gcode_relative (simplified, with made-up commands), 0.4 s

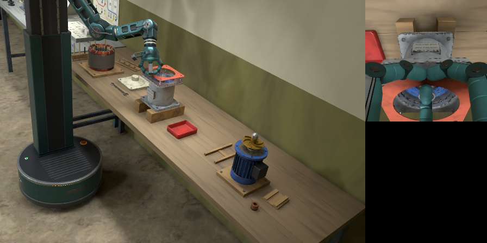R 496 291 235, 0 10 -99, -86 51 6, 12, tips 0 -8 136, 8 4 136, -23 13 138. Base. Camera 1871 -698 986, -64 58 -51, 61 78 13

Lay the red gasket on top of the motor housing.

G91 G1 X0.1 Y0.3 Z-13.4 A0.0 B0.0 C0.0 S0.2
